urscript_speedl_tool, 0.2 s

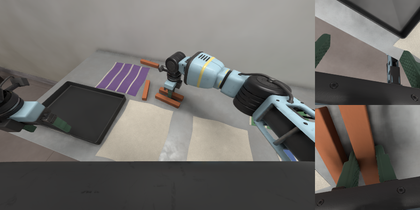R 80 492 423, 0 100 -1, 50 1 87, 25. L -366 347 148, 0 100 0, 100 0 0, 110. Base. Head 0 55. Camera 1312, 0 82 57, 100 0 0

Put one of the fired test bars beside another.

speedl(in_tool([0.001, 0.001, 0.023, 0.00, 0.00, 0.00]), a=5) # right
rq_move(254) # right
speedl(in_tool([0.000, 0.000, 0.000, 0.00, 0.00, 0.00]), a=5) # left
rq_move(0) # left
set_base([0.000, 0.000, 0.00])
set_head([0.00, 0.00])
